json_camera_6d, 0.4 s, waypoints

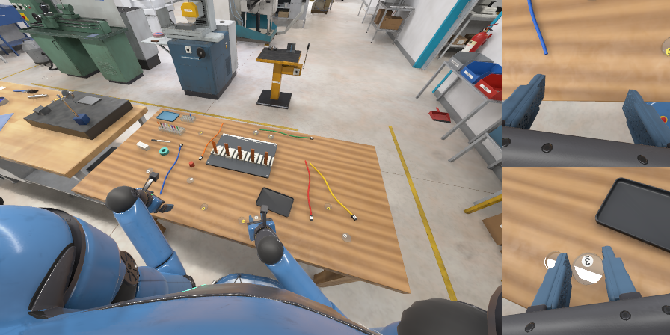R 23 213 703, -14 -10 98, 98 -17 13, 38. L -379 139 695, -6 22 97, 85 52 -6, 94. Base. Head 8 52. Camera 766, 0 -62 -78
{"right": {"position": [0.023, 0.213, 0.703], "rotation": [-0.152, -0.980, -0.126, 0.978, -0.167, 0.125], "gripper": 0.038}, "left": {"position": [-0.379, 0.139, 0.695], "rotation": [0.516, -0.828, 0.218, 0.854, 0.516, -0.064], "gripper": 0.094}, "base": [0.000, 0.000, 0.000], "head": [0.136, 0.900]}

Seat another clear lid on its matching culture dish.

{"right": {"position": [-0.029, 0.253, 0.714], "rotation": [-0.242, -0.960, -0.140, 0.937, -0.268, 0.222], "gripper": 0.035}, "left": {"position": [-0.379, 0.139, 0.696], "rotation": [0.516, -0.828, 0.217, 0.854, 0.516, -0.064], "gripper": 0.094}, "base": [0.000, 0.000, 0.000], "head": [0.136, 0.900]}
